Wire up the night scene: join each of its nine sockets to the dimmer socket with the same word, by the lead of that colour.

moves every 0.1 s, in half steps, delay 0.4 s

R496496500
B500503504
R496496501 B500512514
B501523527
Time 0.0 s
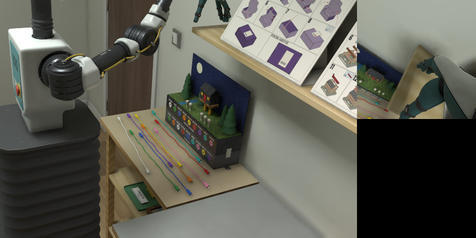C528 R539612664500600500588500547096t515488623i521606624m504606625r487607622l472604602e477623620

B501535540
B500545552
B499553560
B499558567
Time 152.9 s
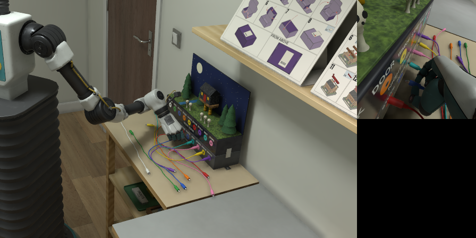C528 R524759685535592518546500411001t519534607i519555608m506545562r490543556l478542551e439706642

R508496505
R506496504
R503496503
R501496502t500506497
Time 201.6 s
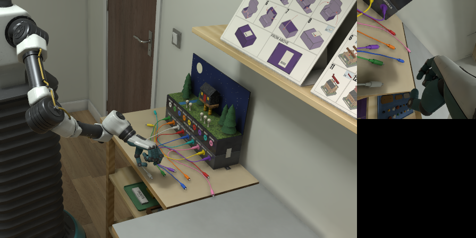C528 R493746608523588460596474497011t517528607i518566608m507543574r490540566l479539559e403679577

R494528524485474510500
R494524517493486505500
R495514510498494501500
hold
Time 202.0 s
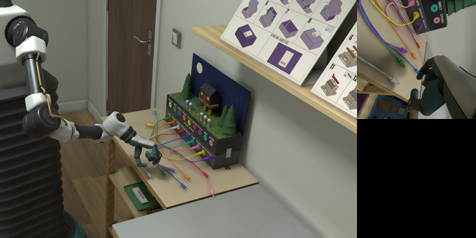C528 R492752616526583451593492537011t517528607i518566608m507543574r490540566l479539559e399688581

hold
hold
hold
R505512502
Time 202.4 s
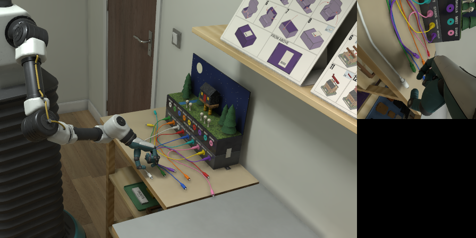C528 R491757620528581449588500548011t517528607i518566608m507543574r490540566l479539559e396694586

R511526500
R510536498
R506534500
R503528501
R501518502
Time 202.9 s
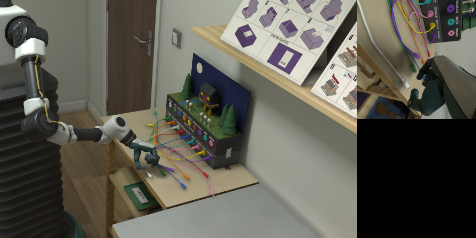C528 R492758619529581449588500548011t517528607i518566608m507543574r490540566l479539559e396695586

hold
hold
hold
Rt500505500i500495500
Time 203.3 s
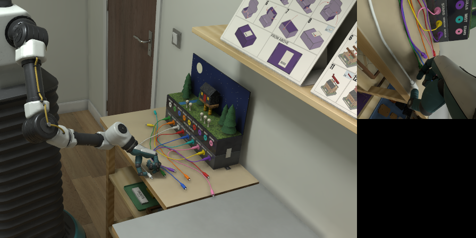C528 R493765619529581449588500548011t517528607i518566608m507543574r490540566l479539559e394700592

hold
Ri501495500
Ri501495500
hold
Rt500502500i500495500
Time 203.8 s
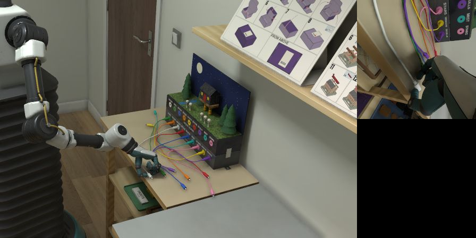C528 R493766619529581449588499548010t517529606i518565608m507543574r490540566l479539559e394701592

Rt500503500i500495500
Rt501499500i499500500
R500500500t501501498i501498498m500500499r500500499
Rt501504497i501496497m500500497r500500497l500500497
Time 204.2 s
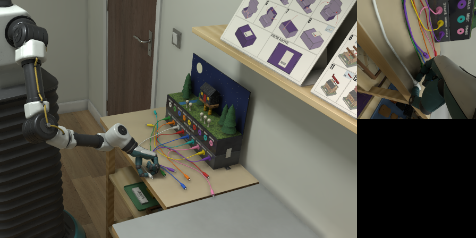C528 R493766619529581449588499548003t517533606i519559608m507543574r490540566l479539559e394701592

Rt501505497i501495497
Rm500500497r500500497
Rt501505498i501494498m500500497r500500497l501501498
Rt500505498m500500497l501501498
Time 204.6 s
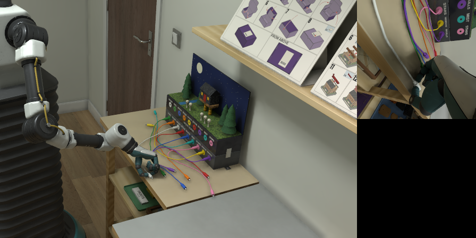C528 R493766619529581449588499548002t517533606i518557607m507543574r490540566l479539559e394701592

Rm500500497r500500497l500501498
hold
Rm500500497r500501497l500500498
Rm500500497r500500498
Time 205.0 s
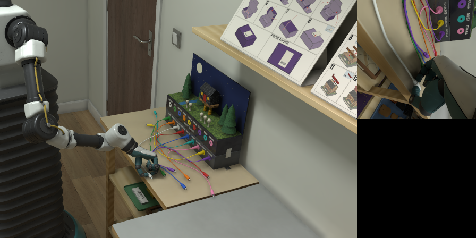C528 R493766619529581449588499548001t518534606i519557607m507543570r490540562l479540556e394701592

Rt500502499i500497499m500500499r500500499
Rt500499500i500501500m500500502r500500502l500500501
Rt500497500i500502500r500500502
Rt500496500i500504500
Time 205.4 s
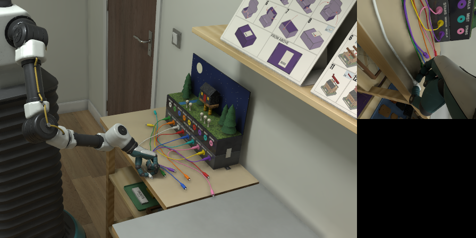C528 R493766619529581449588499548001t517534606i519557607m507543566r490540559l479541553e394700592

hold
hold
hold
R501500502t500500501m500500503r500500502l500499502
